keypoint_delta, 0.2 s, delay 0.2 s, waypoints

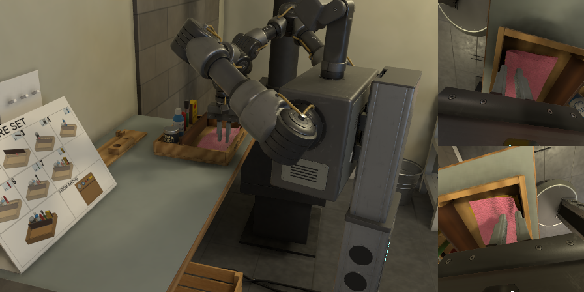R 85 564 1541, -1 100 0, 96 1 -27, 16. L 33 566 1358, -1 100 -1, -96 -1 26, 16. Base. Camera 638, 1 40 92, 100 -3 0

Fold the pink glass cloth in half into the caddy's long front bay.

R509430510479500507525500493 L499430490479500507525500493 B500500499
